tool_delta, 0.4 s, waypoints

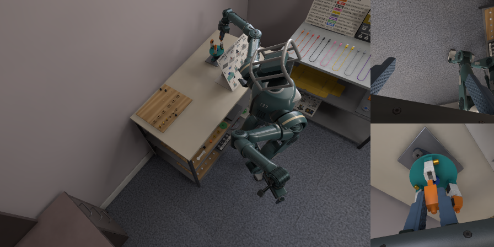R 93 1337 1579, -25 97 -8, 31 0 -95, 18. L 232 1170 290, 0 100 0, -35 0 94, 110. Base. Camera 1548, -13 85 50, 99 15 0

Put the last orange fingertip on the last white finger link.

R502499507500500500493 L500500500 B500500500
